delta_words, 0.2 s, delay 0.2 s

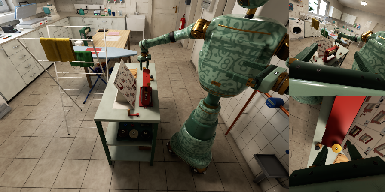R 11 595 1120, 1 100 1, -81 1 -58, 56. L 360 242 462, -58 7 81, 81 -9 58, 110. Base. Camera 834, 1 64 77, 100 -2 0

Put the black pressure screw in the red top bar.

R right 17 up 38 away 32 ccw 11 L right 0 B500500500
